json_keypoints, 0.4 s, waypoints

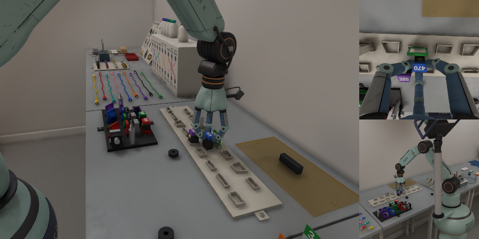R 484 142 52, 0 0 -100, -48 -87 0, 20, tips 0 -20 146, 19 12 146, -11 6 145. Base. Camera 185 -399 393, 32 84 -43, 94 -35 3
{"arm": {"points": [484.6, 141.5, 172.1, 493.9, 159.1, 52.1, 474.4, 123.9, 52.2], "thumb": [0.0, -19.8, 145.6], "index": [18.5, 11.7, 145.7], "middle": [-11.2, 6.1, 145.4]}, "base": [0.0, 0.0, 0.000]}

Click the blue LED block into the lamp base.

{"arm": {"points": [484.6, 142.5, 204.6, 489.8, 153.8, 84.6, 478.5, 131.2, 84.7], "thumb": [0.0, -3.3, 137.6], "index": [-2.0, -2.3, 133.2], "middle": [8.4, -4.4, 132.3]}}
